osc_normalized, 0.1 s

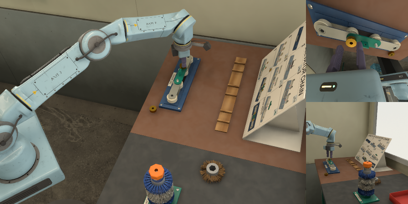R 774 58 88, 0 0 -100, -35 -94 0, 34. Base. Camera 245 -832 1056, 26 61 -75, 87 -49 -10

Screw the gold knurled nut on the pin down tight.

[0.021, 0.003, 0.001, 0.001, 0.012, 0.347, 0.04, 0.000, 0.000, 0.000]
